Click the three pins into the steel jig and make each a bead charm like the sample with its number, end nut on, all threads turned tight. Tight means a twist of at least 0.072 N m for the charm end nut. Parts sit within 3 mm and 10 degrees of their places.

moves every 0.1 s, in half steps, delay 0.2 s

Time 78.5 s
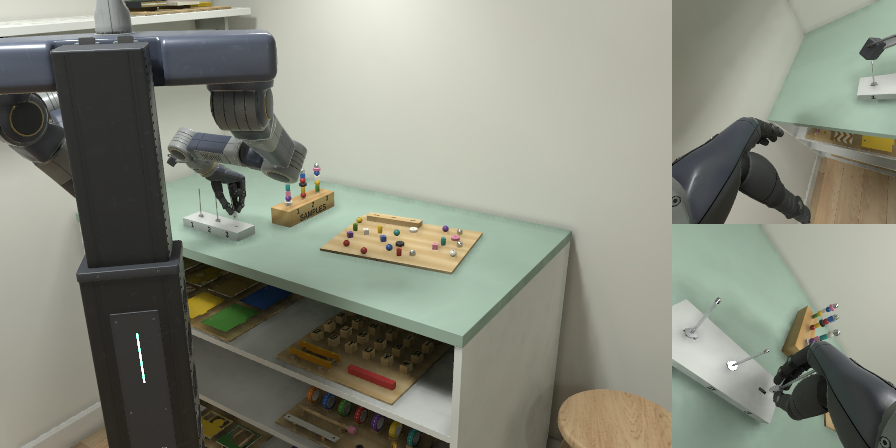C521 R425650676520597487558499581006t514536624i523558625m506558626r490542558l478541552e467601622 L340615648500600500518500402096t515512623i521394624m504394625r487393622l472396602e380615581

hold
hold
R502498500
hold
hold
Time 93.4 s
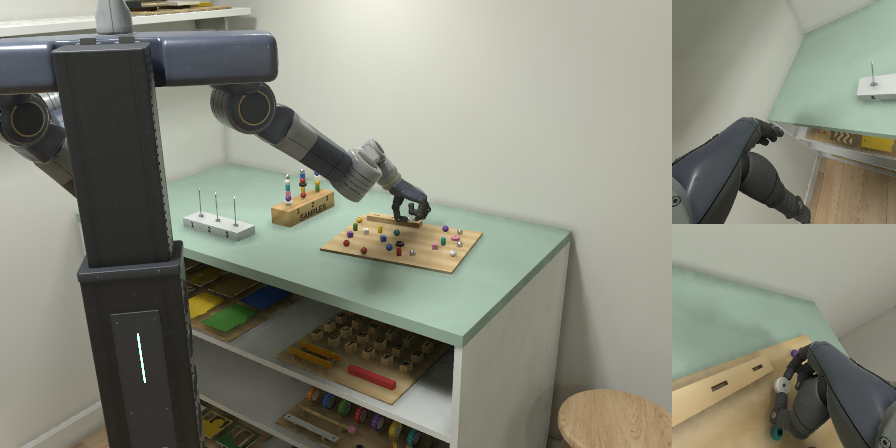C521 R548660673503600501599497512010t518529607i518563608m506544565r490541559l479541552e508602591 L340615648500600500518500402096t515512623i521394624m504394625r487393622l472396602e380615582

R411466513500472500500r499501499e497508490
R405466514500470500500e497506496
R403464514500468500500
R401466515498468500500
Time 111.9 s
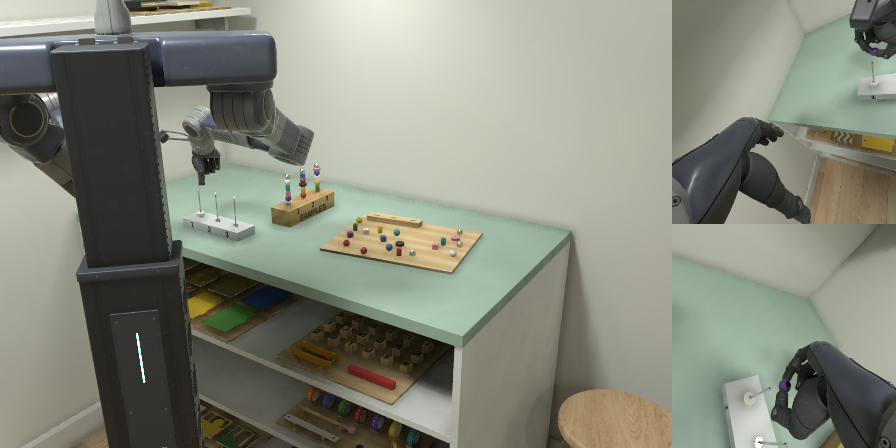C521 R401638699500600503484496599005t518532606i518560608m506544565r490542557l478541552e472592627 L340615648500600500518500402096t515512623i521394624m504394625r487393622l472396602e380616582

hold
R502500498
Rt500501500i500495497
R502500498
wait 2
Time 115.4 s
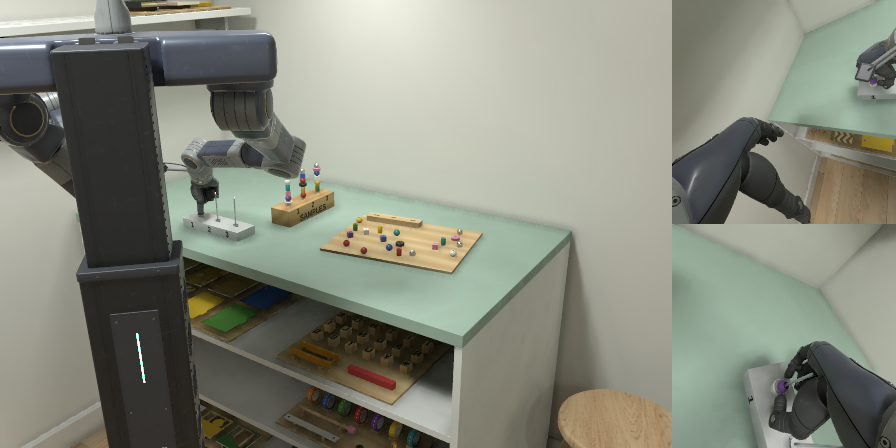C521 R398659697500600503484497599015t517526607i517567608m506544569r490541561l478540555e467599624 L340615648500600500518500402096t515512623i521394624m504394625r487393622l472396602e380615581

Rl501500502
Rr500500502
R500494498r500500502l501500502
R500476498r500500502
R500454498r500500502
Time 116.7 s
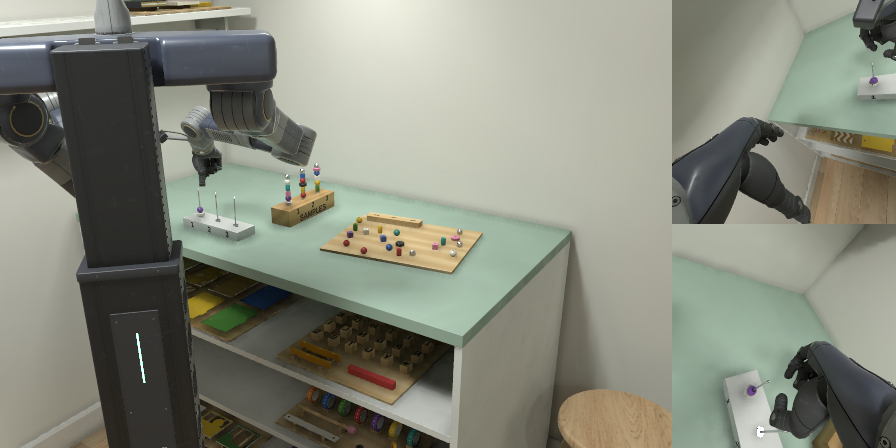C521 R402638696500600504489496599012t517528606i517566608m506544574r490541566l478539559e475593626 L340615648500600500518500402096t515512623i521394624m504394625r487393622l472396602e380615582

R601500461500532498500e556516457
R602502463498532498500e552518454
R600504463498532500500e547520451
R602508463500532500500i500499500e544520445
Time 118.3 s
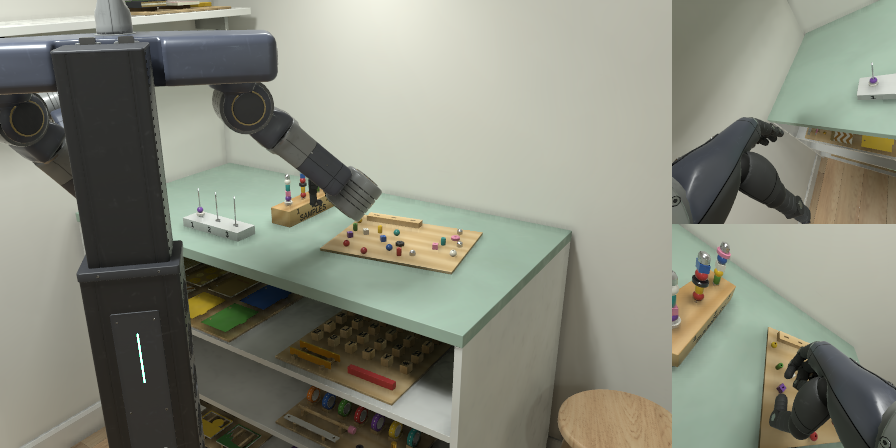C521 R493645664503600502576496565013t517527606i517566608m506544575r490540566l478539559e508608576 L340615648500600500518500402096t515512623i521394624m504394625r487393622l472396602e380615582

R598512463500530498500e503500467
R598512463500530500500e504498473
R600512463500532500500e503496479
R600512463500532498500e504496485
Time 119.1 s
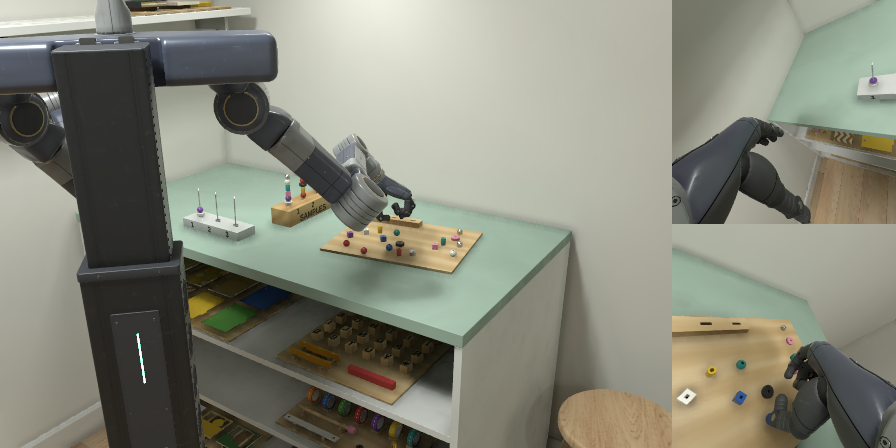C521 R538651648504600500597496522013t517527606i517566608m506544575r490540566l478539559e510607562 L340615648500600500518500402096t515512623i521394624m504394625r487393622l472396602e380615582

R565508474502522500500e509490507
R544504481502514498500
R521500491500506498500
hold
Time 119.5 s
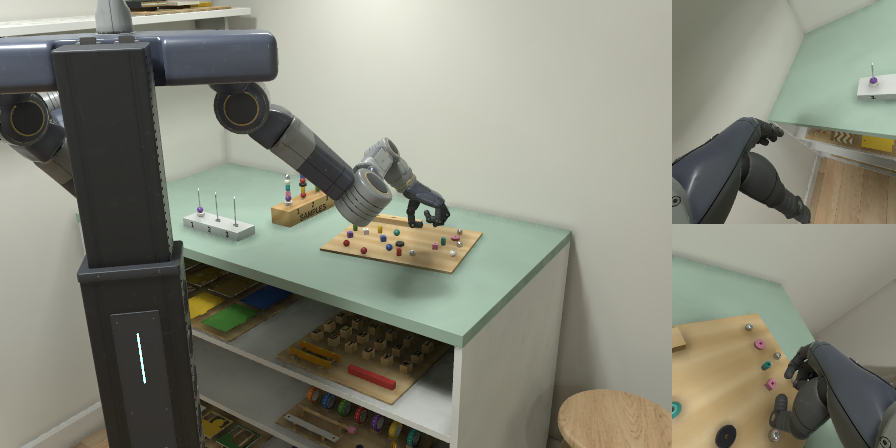C521 R557654641503600500600497502013t517527606i517566608m506544575r490540566l478539559e512605563 L340615648500600500518500402096t515512623i521394624m504394625r487393622l472396602e380615582

hold
hold
hold
hold
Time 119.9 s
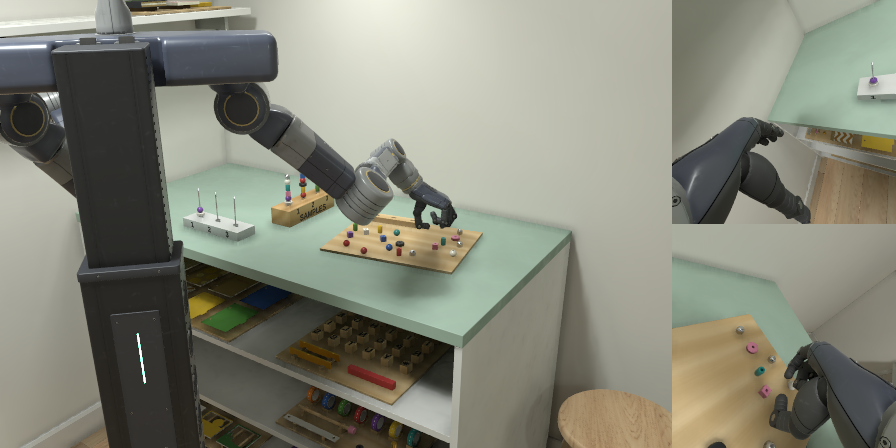C521 R560654640504600499600496499013t517527606i517566608m506544575r490540566l478539559e512605563 L340615648500600500518500402096t515512623i521394624m504394625r487393622l472396602e380615582

hold
R496498499
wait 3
R502514500500516500500
R504532501502530500500
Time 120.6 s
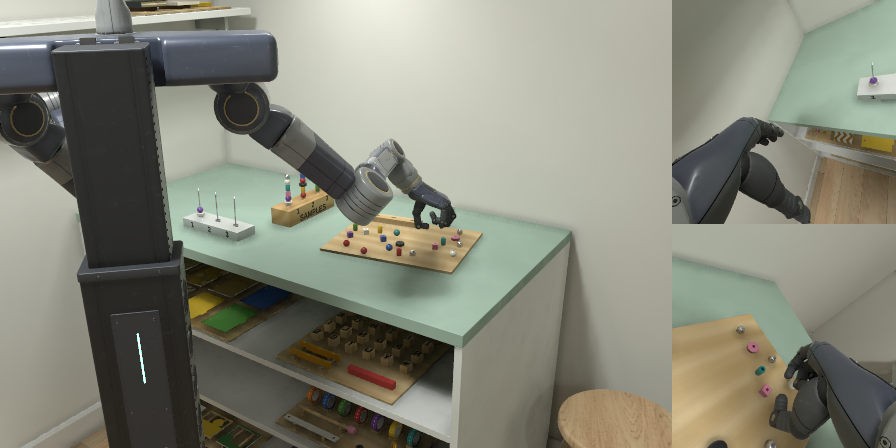C521 R560654641504600499600496499013t517527606i517566608m506544575r490540566l478539559e512605563 L340615648500600500518500402096t515512623i521394624m504394625r487393622l472396602e380615582

R502542502502532500500
R502544502500530502500
R502540500500518500500
R500534498
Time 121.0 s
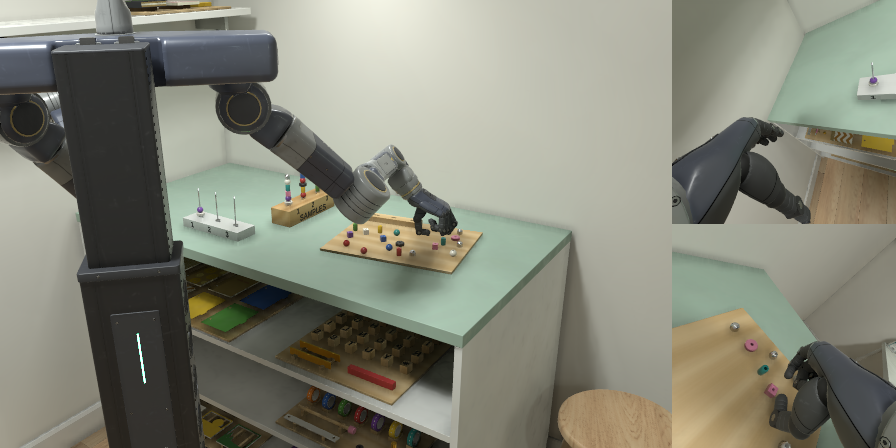C521 R560661641504600499598496482013t517527606i517566608m506544575r490540566l478539559e511606570 L340615648500600500518500402096t515512623i521394624m504394625r487393622l472396602e380615582

R499518496
R498504498
hold
R498498498t500504500i500496500
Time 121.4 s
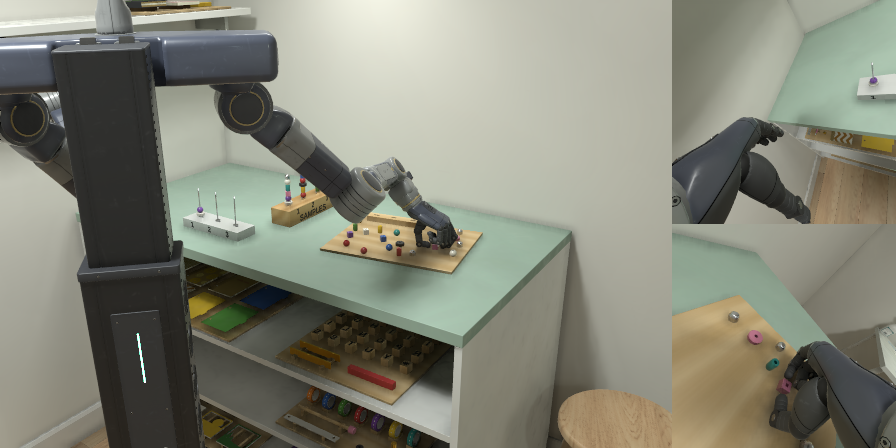C521 R561668641504600499596496474013t517527606i517566608m506544575r490540566l478539559e509607574 L340615648500600500518500402096t515512623i521394624m504394625r487393622l472396602e380615582

Rt501505500i501495500
hold
Ri500495500
Rt500502500i500495500
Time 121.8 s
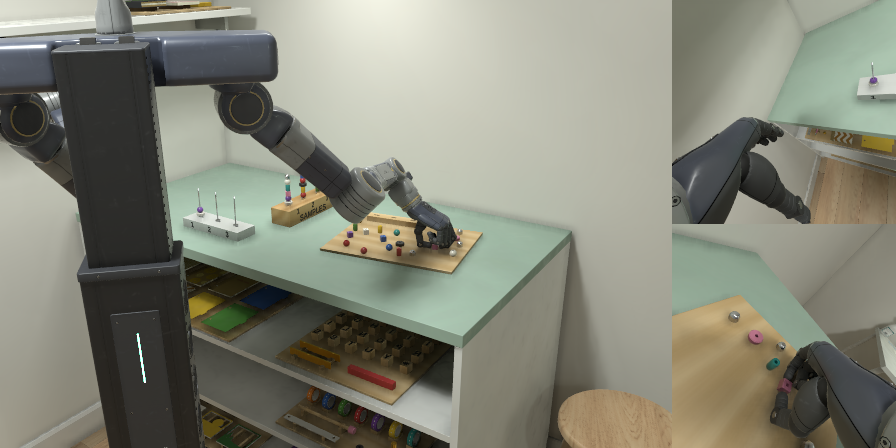C521 R561668641504600499596496474007t517531606i518562608m506544575r490540566l478539559e509607574 L340615648500600500518500402096t515512623i521394624m504394625r487393622l472396602e380615582

hold
Rt500499499i500499499
Rt500502498i500498498m500500497r500500498l501500499
Rr500500497l501501497
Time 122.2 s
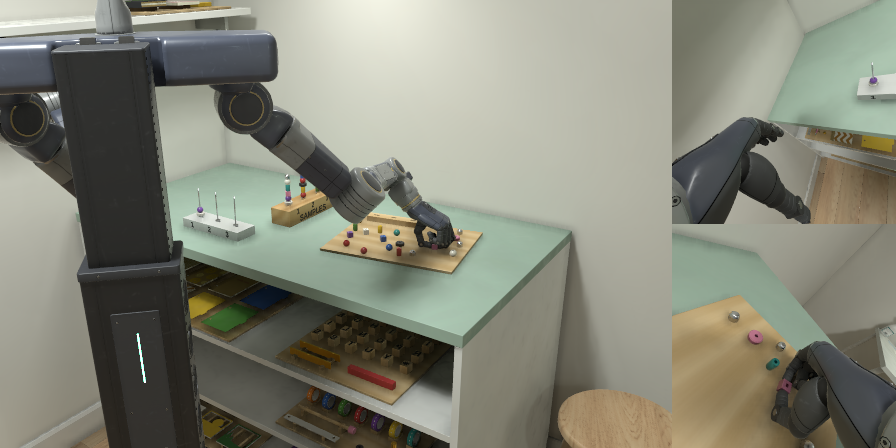C521 R561668641504600499596496474004t518532606i518559608m506544575r490540566l478539559e509607574 L340615648500600500518500402096t515512623i521394624m504394625r487393622l472396602e380615582

Rt500504499i500497499m500500497
Ri501496499m500500497r500500497l501500497
Rm500500497r500500497l500500498
Ri501495498m500500497l500500498
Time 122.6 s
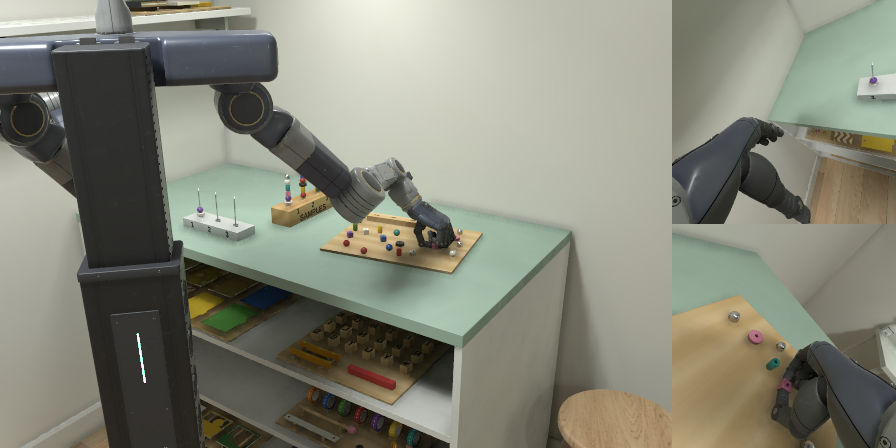C521 R561668641504600499596496474003t518533606i518559608m507544571r490540563l479540557e509607574 L340615648500600500518500402096t515512623i521394624m504394625r487393622l472396602e380615582

R498494498m500500497r500500497l500500498
R498478498e510490499
R494458499m500500497r500501498l500501498
R480450503500494500500
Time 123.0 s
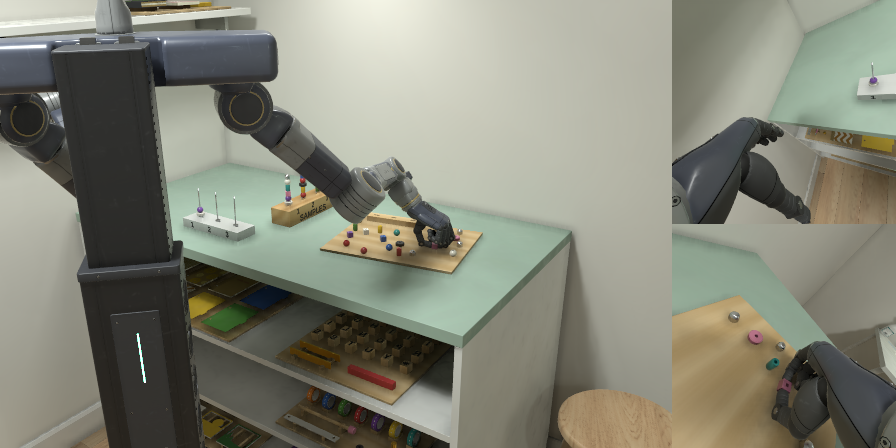C521 R561668641504600499596496474003t518533606i518559608m507544567r490540560l479540554e509607574 L340615648500600500518500402096t515512623i521394624m504394625r487393622l472396602e380615582

R467452509500486500500
R446464518500478500500r500501499
R427476525500472500500e494506489
R411482529500468500500e495508493
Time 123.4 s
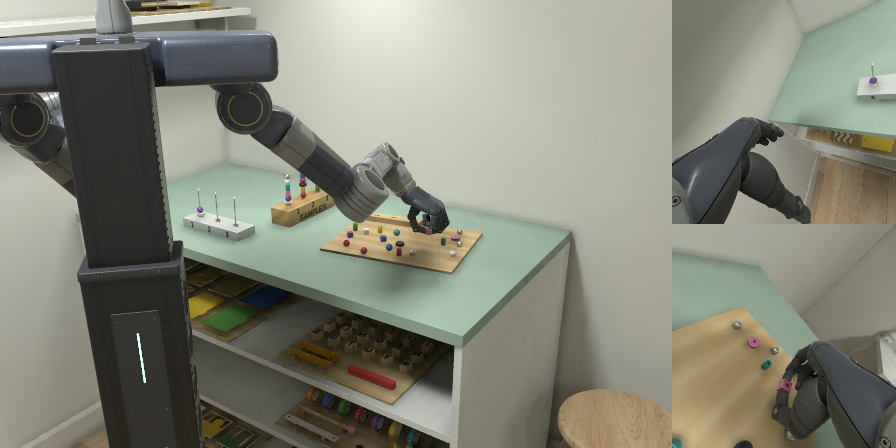C521 R555658643504600500598496481003t518533606i518559608m507544565r490541558l478541552e511606571 L340615648500600500518500402096t515512623i521394624m504394625r487393622l472396602e380615582

R404482532500466502500e491510497
R402482533500466502500e492508503
R400480533500464500500e493504509
R400482533500464500500e494504515
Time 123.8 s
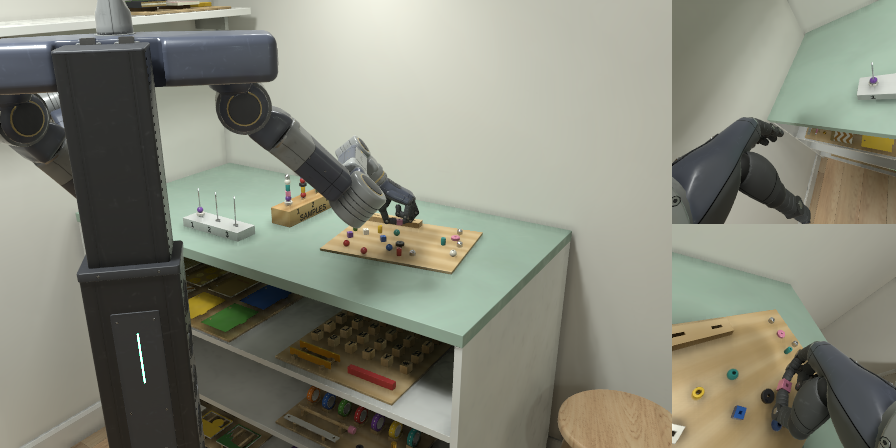C521 R536654650504600501600496506003t518533606i518559608m507544565r490542558l478541552e509608569 L340615648500600500518500402096t515512623i521394624m504394625r487393622l472396602e380615582

R400482533500464500500e495502521
R402480533500466502500e496500527
R402480533500466502500e497496533
R402482533500464500500e497494537
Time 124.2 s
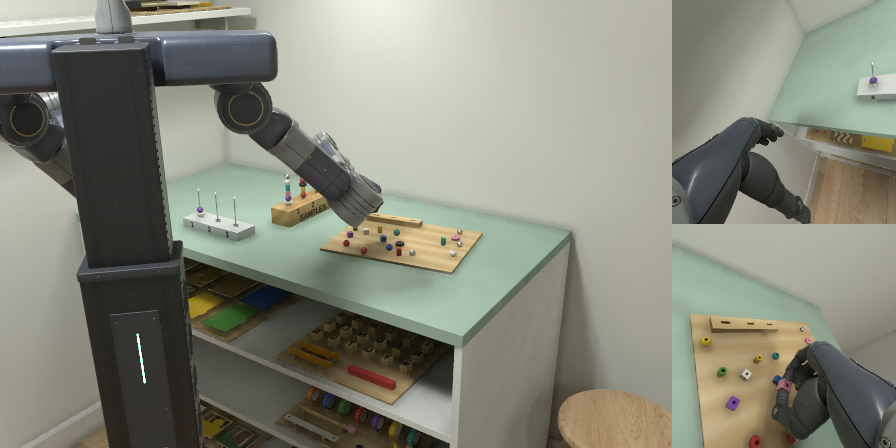C521 R513650658504600501594496533003t518533606i518559608m507544565r490542558l478541552e508609572 L340615648500600500518500402096t515512623i521394624m504394625r487393622l472396602e380615582

R402482533500464500500e494494541
R402480533500464500500e491494546
R402480533500466500500e489492550
R400480533500466502500e488490554
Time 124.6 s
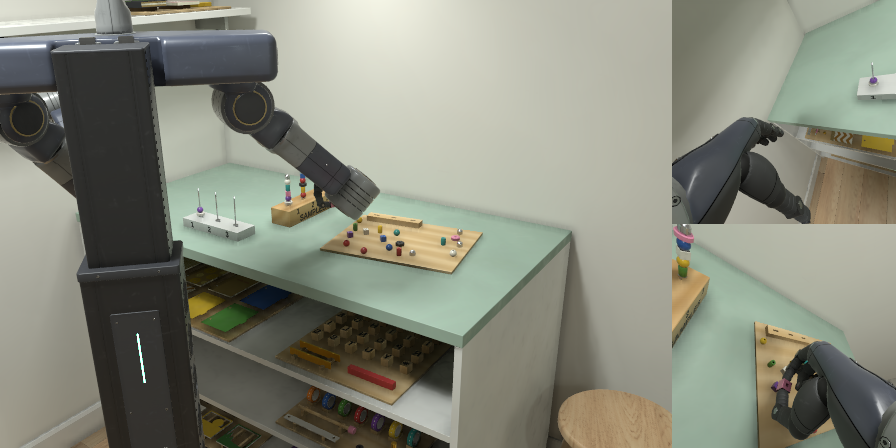C521 R492646666503600502582496557003t518533606i518559608m507544565r490542558l478541552e507608580 L340615648500600500518500402096t515512623i521394624m504394625r487393622l472396602e380615582

R400480533500464502500e486488555
R402482533502464500500e482486555
R402482533502466500500e478484558
R402482533500466502500e474482558
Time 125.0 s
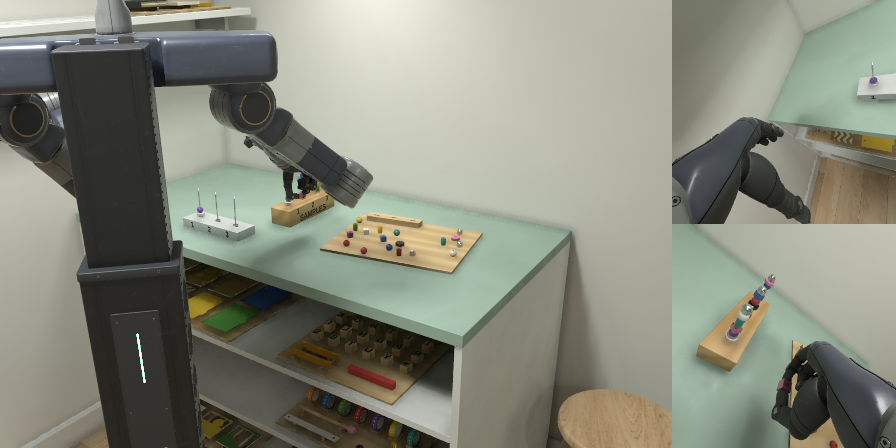C521 R469642674502600502563497577003t518533606i518559608m507544565r490542558l478541552e504606592 L340615648500600500518500402096t515512623i521394624m504394625r487393622l472396602e380615582

R402480533500464502500e470480557
R402482533500464500500e466480556
R402486533502464500500e462480554
R400492533502464502500e459478553
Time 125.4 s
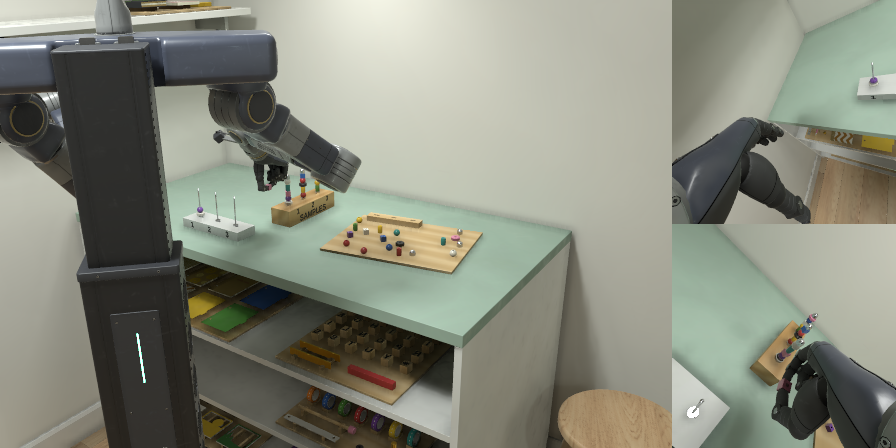C521 R448638682502600503540497592003t518533606i518559608m507544565r490542558l478541552e498602605 L340615648500600500518500402096t515512623i521394624m504394625r487393622l472396602e380615582

R400496533500466502500
R402498533500466500500t501502499
R402502533502464500500
R406504532502466502500e447480538
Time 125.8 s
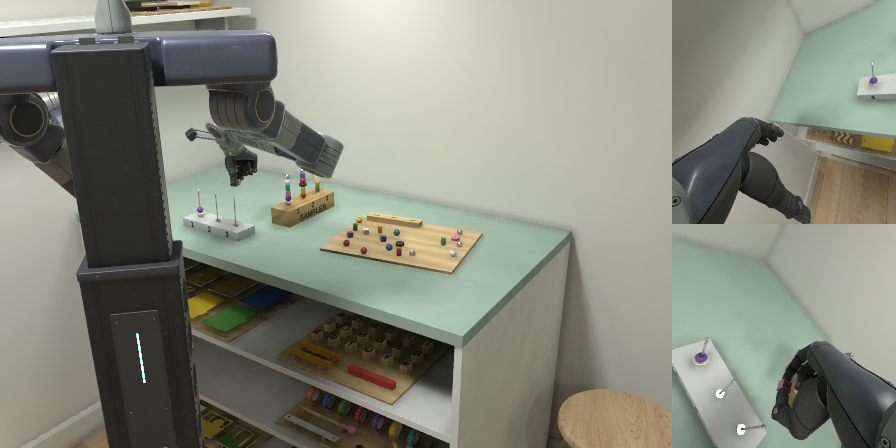C521 R425637690501600503514497599003t518533606i518559608m507544565r490542558l478541552e489597617 L340615648500600500518500402096t515512623i521394624m504394625r487393622l472396602e380615581

R415502529502470502500e450478534
R436500522502476502500
R458500514500484502500
R479500507
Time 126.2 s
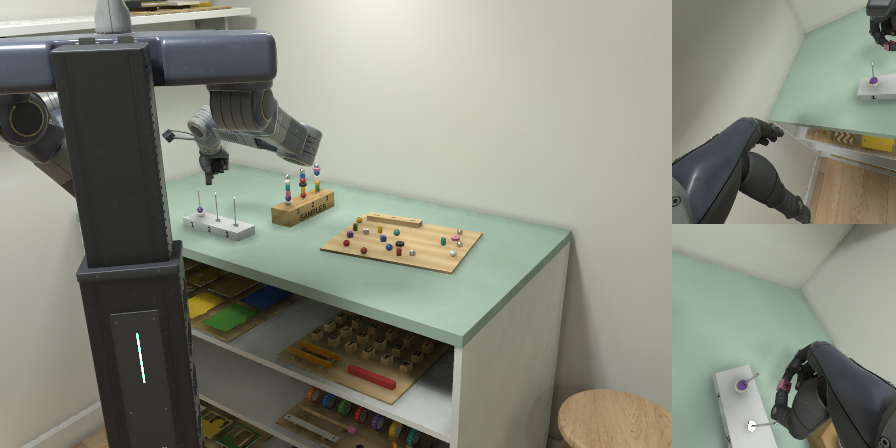C521 R405638697500600503489497599003t519533606i518558608m507544565r490542558l478541552e477592626 L340615648500600500518500402096t515512623i521394624m504394625r487393622l472396602e380615581

R494500501502498500500
R502498498
hold
R499500496
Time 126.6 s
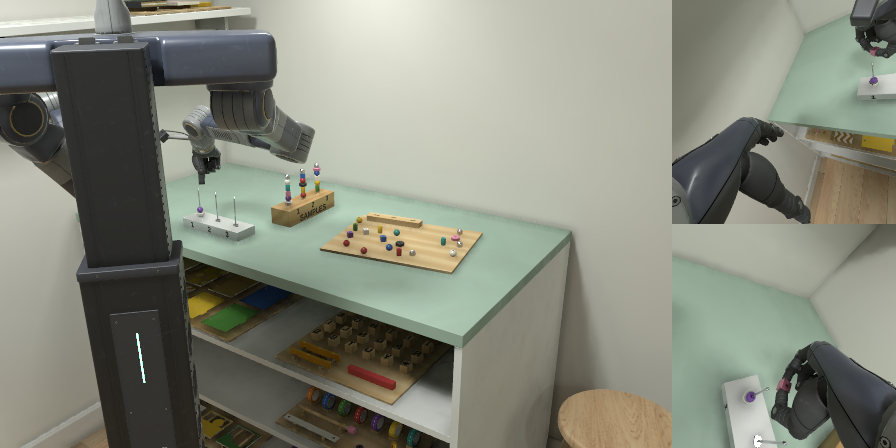C521 R401638698500600504484496599003t519533606i518558608m507544565r490542558l478541552e472591628 L340615648500600500518500402096t515512623i521394624m504394625r487393622l472396602e380615581

R493502495
R487502492
R485506492
R489510494
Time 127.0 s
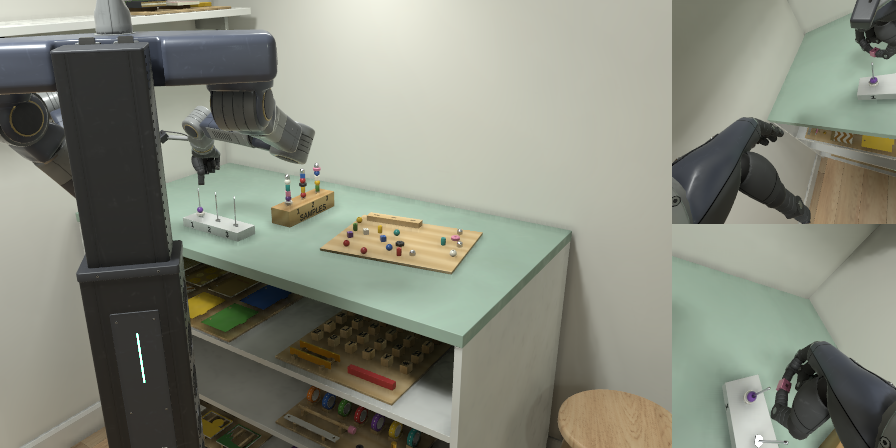C521 R400638698500600504484496599003t519533606i518558608m507544565r490542558l478541552e472591627 L340615648500600500518500402096t515512623i521394624m504394625r487393622l472396602e380615581

R493512495
R497512496
R500510498
R502508498
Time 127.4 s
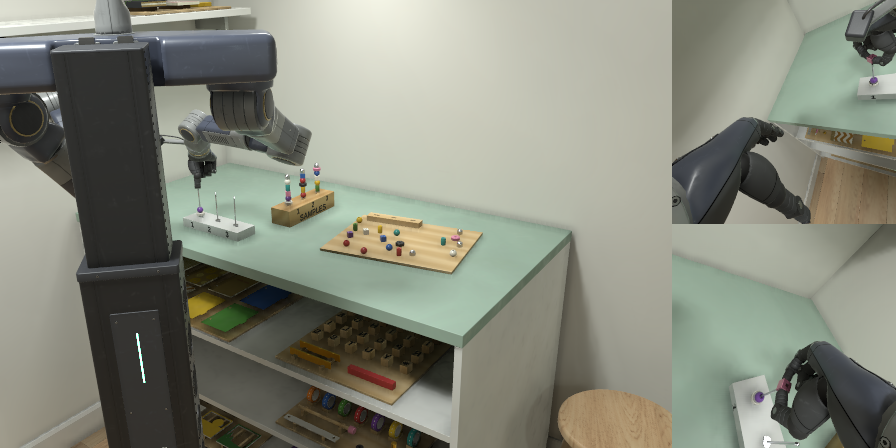C521 R398641697500600504484496599003t519533606i518558608m507544565r490542558l478541552e471592627 L340615648500600500518500402096t515512623i521394624m504394625r487393622l472396602e380615581

hold
R500500498
hold
hold
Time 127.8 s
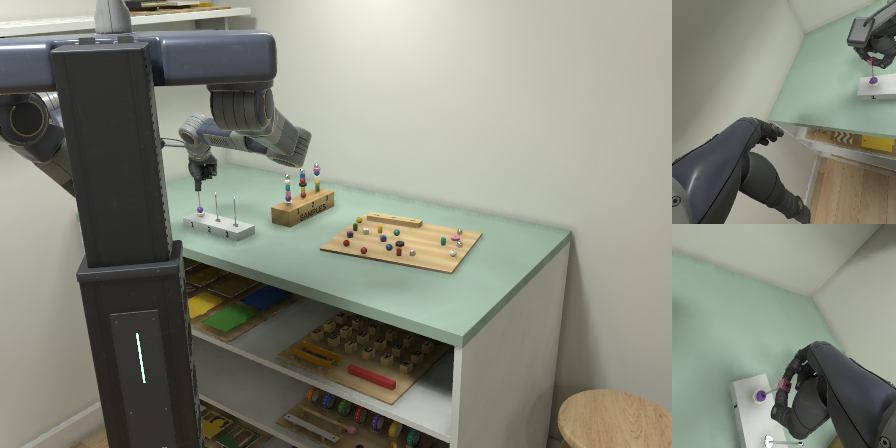C521 R398643697500600504484496599003t519533606i518558608m507544565r490542558l478541552e470593627 L340615648500600500518500402096t515512623i521394624m504394625r487393622l472396602e380615581

R500512498
R500526500
R500540498e493510497
R500546498e493510495
R500540498
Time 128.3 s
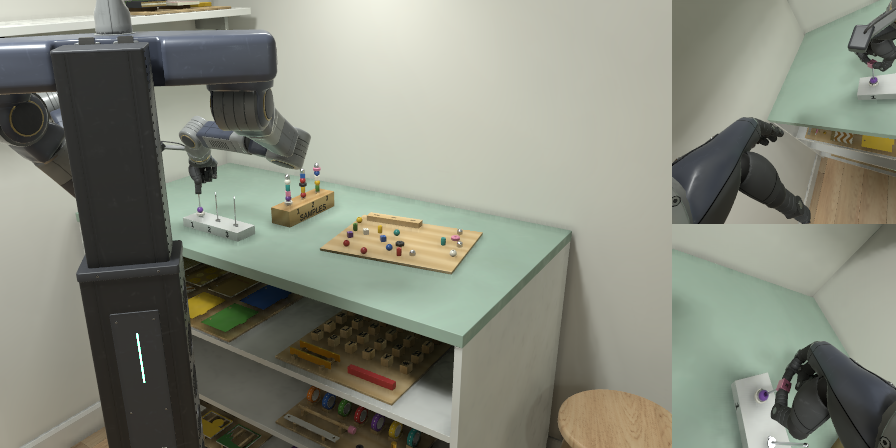C521 R398646697500600504484496599003t519533606i518558608m507544565r490542558l478541552e470595626 L340615648500600500518500402096t515512623i521394624m504394625r487393622l472396602e380615581

R502530498t500502499i501497498
R500516498t500501500i500499500
Rt500499500i500501500
Rt500498500i499502500
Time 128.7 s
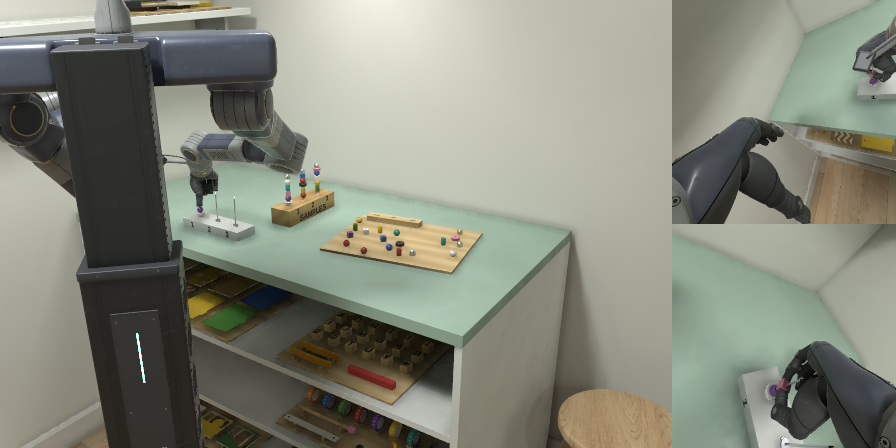C521 R398655697500600504484496599003t519533606i519558608m507544565r490542558l478541552e469597625 L340615648500600500518500402096t515512623i521394624m504394625r487393622l472396602e380615581

Rt500496501i500503499
Rt500495501i500504500
Rt499496500i499506500m500499504r500500502l500500502
Rt499499499i499504500m500500506l500499503
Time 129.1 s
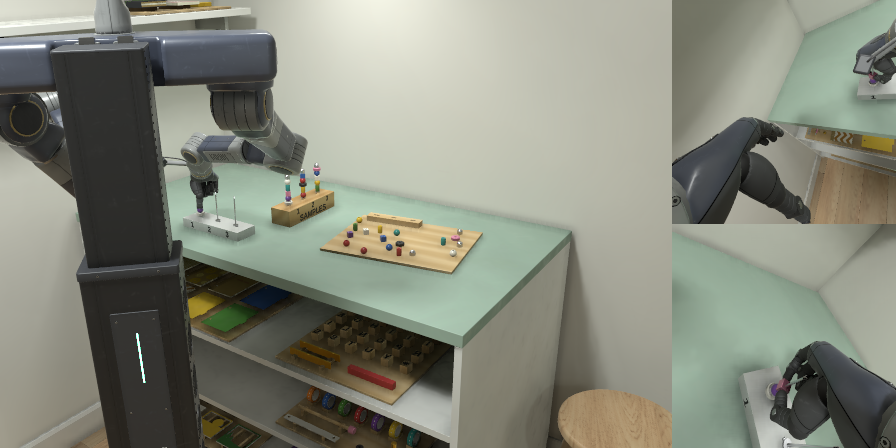C521 R398655697500600504484496599007t519531607i518561608m507544565r490542558l478541552e468597625 L340615648500600500518500402096t515512623i521394624m504394625r487393622l472396602e380615581

Rt499500499m500500506r500499506
Rm500500505l501498503
Rr500499505l501498503
Rm500500502r500500502
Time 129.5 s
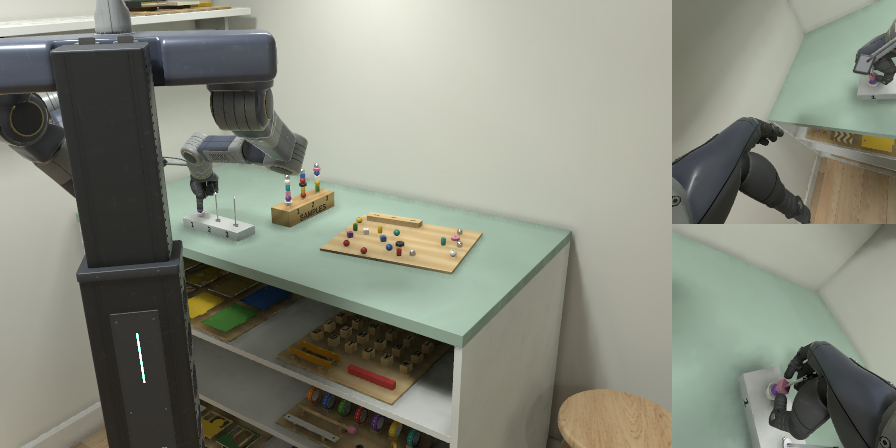C521 R398655697500600504484496599012t518528606i517566608m507544570r490541561l478540555e468597625 L340615648500600500518500402096t515512623i521394624m504394625r487393622l472396602e380615581

Rr500500502l500500502
hold
hold
R502476498l500501501
R502454498
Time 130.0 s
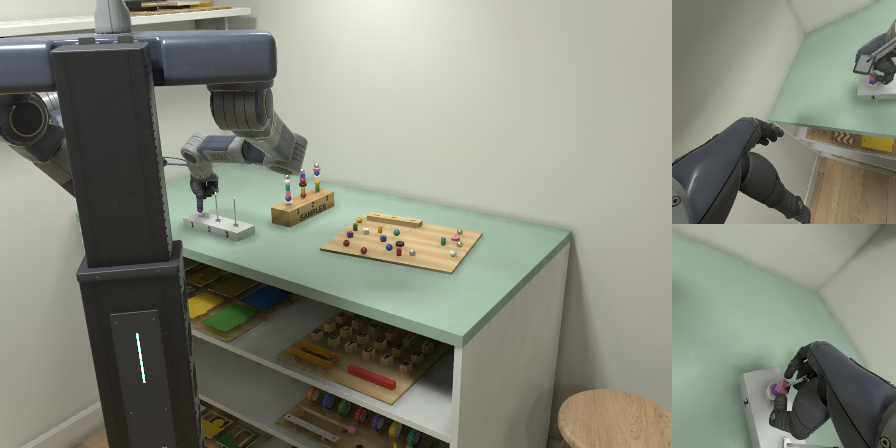C521 R398655697500600504484496599012t517528606i517566608m507543574r490541566l479538559e468597625 L340615648500600500518500402096t515512623i521394624m504394625r487393622l472396602e380615581

R504436497
R508426497i500499500e514470514
R519436493t500503499i500497499m500500499r500500499l500500499e524474509
R536452487t500501500i500499500m500500501r500499500l501500500e536488497
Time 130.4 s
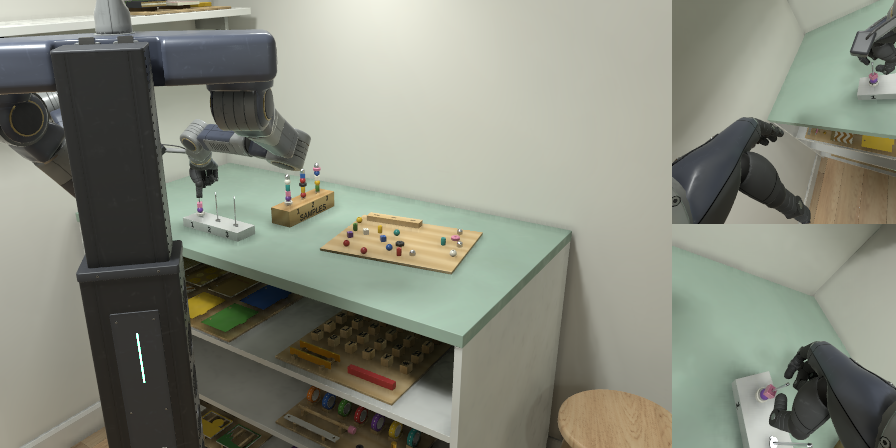C521 R399645697500600504484496599012t517528606i517566608m507543574r490541566l478539559e470595626 L340615648500600500518500402096t515512623i521394624m504394625r487393622l472396602e380615581

R560468481e552500482
R579480476l500500501e566506470
R591486470e575508459
R597484469e576508450
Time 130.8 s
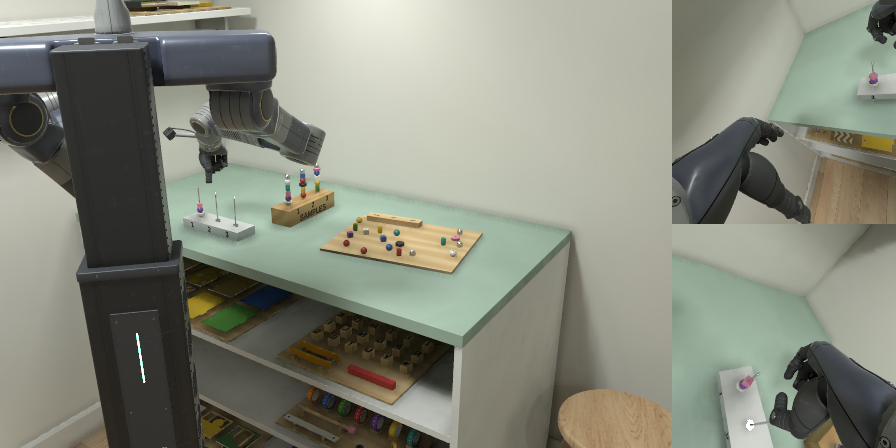C521 R409635694500600504484496599010t517529606i517565608m507543574r490540566l479539559e479592625 L340615648500600500518500402096t515512623i521394624m504394625r487393622l472396602e380615581

R601484469e573506445
R599484469498500500500e568506439
R599484469e562502438
R597486469e555500437
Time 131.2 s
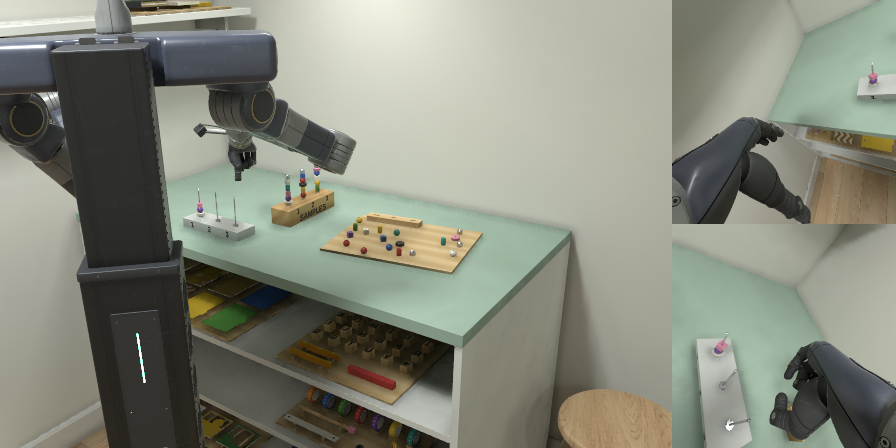C521 R431632688499600504484496599011t517529606i517565608m507543574r490540566l478539560e496594614 L340615648500600500518500402096t515512623i521394624m504394625r487393622l472396602e380615582

R587490473e546500441
R577498474e538500444
R581508474e533502438
R589516473e530504429
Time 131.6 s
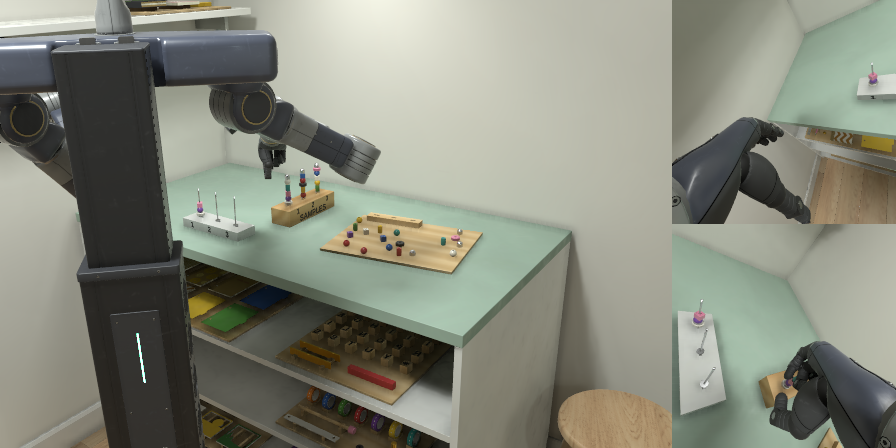C521 R452630682499600504484496599011t517529606i517565608m507543574r490540566l478539560e509595599 L340615648500600500518500402096t515512623i521394624m504394625r487393622l472396602e380615582

R595520470e525504425
R599520469e521504426
R599522469e518502431
R597520469e513498437
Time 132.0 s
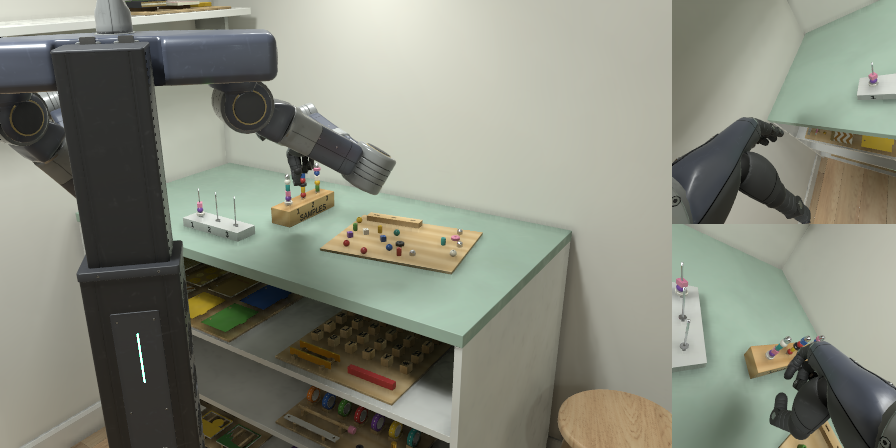C521 R472634676499600504484496599011t517529606i517565608m507543574r490540566l478539560e515596583 L340615648500600500518500402096t515512623i521394624m504394625r487393622l472396602e380615581

R597520469500498500500e510496444
R597522469e507496448
R599522469
R599520469
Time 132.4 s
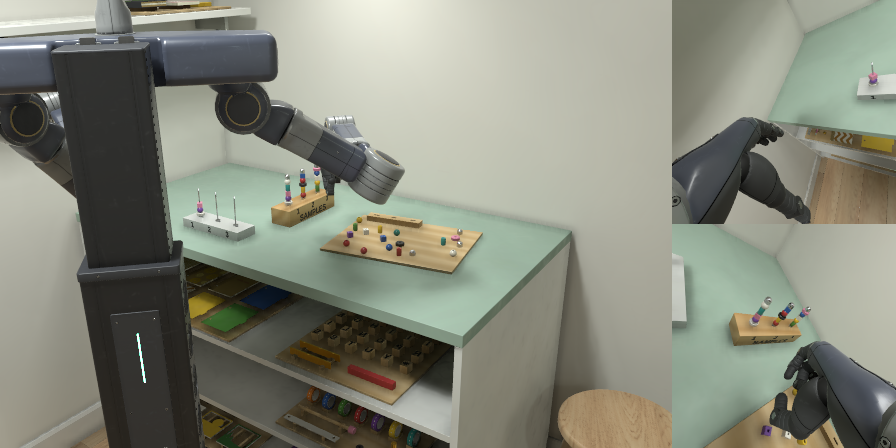C521 R494639670499600504483496599011t517529606i517565608m507543574r490540566l478539560e519596568 L340615648500600500518500402096t515512623i521394624m504394625r487393622l472396602e380615582

R597520469
R597522469
R597522469e502494488
R597520469
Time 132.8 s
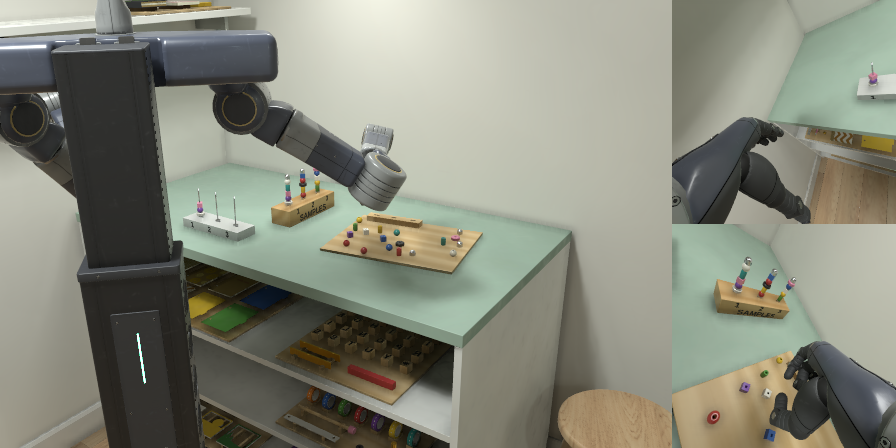C521 R517644663499600504483496599011t517529606i517565608m507543574r490540566l478539560e519596559 L340615648500600500518500402096t515512623i521394624m504394625r487393622l472396602e380615582

R599520469
R597522469
R597520469
R597520469e510486529
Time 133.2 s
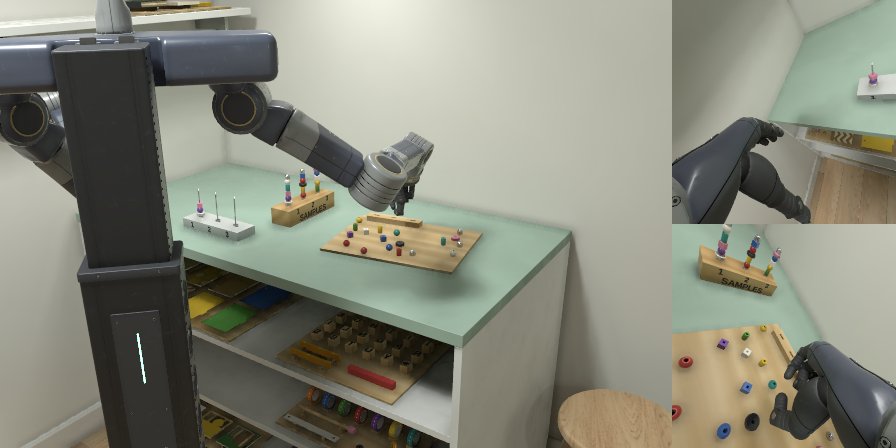C521 R539649657499600504484496599011t517529606i517565608m507543574r490540566l478539560e519595557 L340615648500600500518500402096t515512623i521394624m504394625r487393622l472396602e380615582

R593520470e513480536
R585518473
R564512478
R542508486
